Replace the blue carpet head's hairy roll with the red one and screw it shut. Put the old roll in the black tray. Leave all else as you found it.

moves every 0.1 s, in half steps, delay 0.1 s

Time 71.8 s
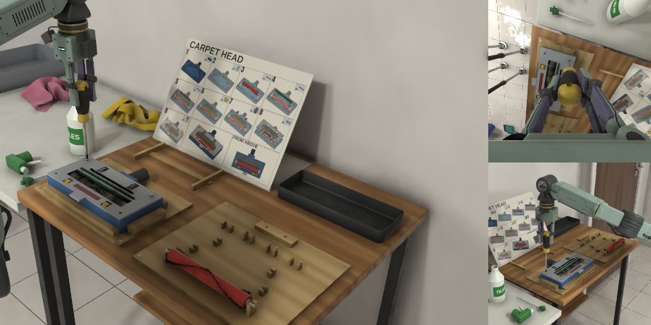C530 R410621544500600500534500594031e368585468

R500502500500380500500
R500502500500382500500e497506503
R500502500500388500500
R498494500498434500500
R500488500498490500500
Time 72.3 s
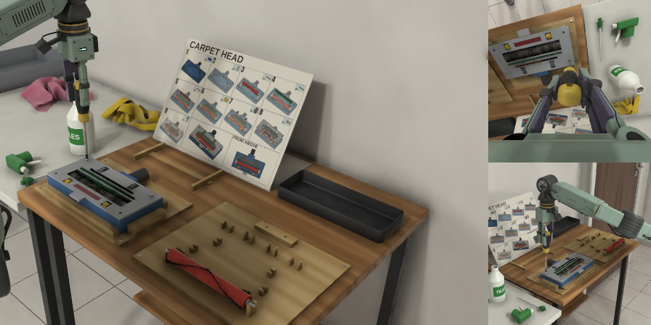C530 R410621544500600500434500575031e368585468

R500486500500550500500
R500494500500596500500
R500500500500614500500
R502500500500616500500
R500498500500612500500
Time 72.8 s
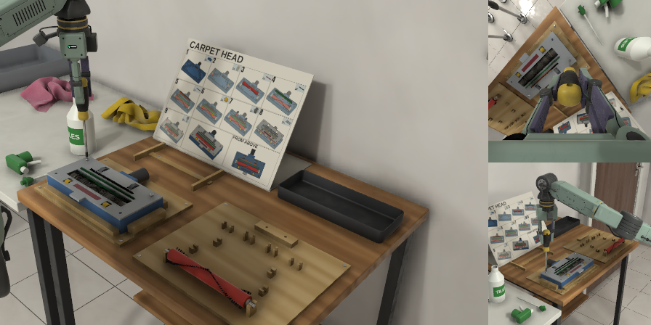C530 R410620544500600500506500600031e368587469

R500498500500616500500
R500500500500616500500
R500500500500616500500
R500500500500614500500
R500500500500614500500
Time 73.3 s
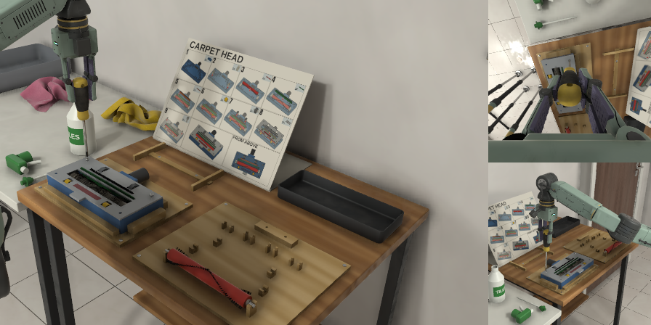C530 R410620544500600500585500553031e368590471

R500500500500614500500
R500500500500614500500
R500500500500612500500
R500500500500614500500
R500500498500614500500
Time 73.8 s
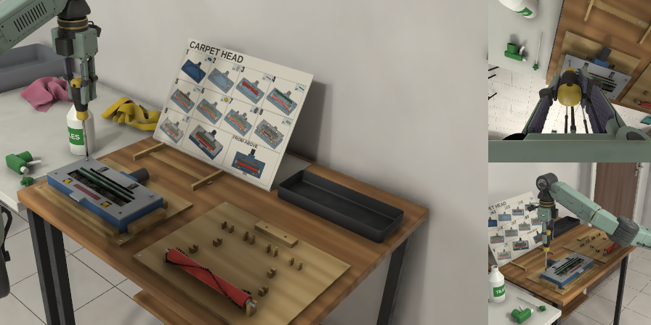C530 R410620544500600500588500452031e368593472

R500498500500616500500
R500498500500616500500
R500500500500616500500e502494498
R500500500500614500500
R500498500500614500500
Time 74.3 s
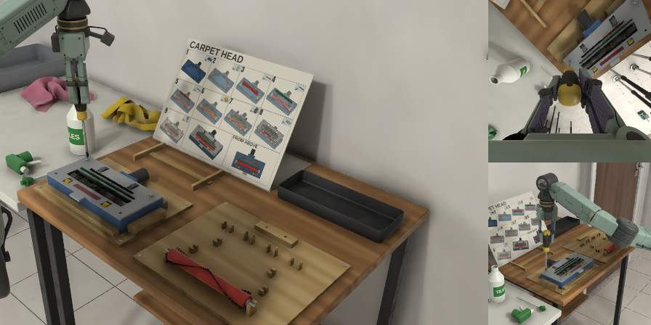C530 R410620544500600500501500400031e368594472

R500500500500616500500
R500502500500612500500
R500500500500592500500
R500498500500566500500
R500498500498536500500
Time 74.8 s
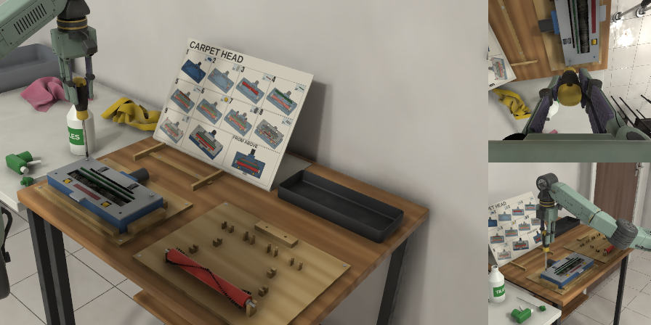C530 R410620544500600500420500440031e368595473

hold
hold
R500500500
R500500500502500500500
R498502500e495492495
R498502502e499486494
